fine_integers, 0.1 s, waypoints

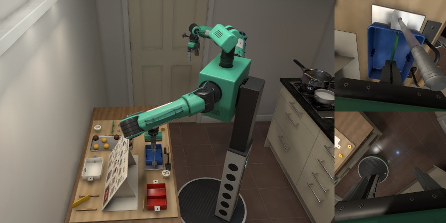R 431 -401 454, 0 0 -100, 0 -100 0, 110. L 356 294 85, -12 16 -98, -83 -55 1, 2. Base. Camera -337 1407 1308, 39 -72 -57, -87 -49 2
43145,-40125,45364,31409,-6,-26,11000,35564,29376,8454,-26789,14370,2815,222,0,0,0

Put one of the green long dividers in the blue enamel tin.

43194,-40235,45314,31406,-6,-17,11000,35581,29382,6818,-26834,14101,2891,0,3,6,0
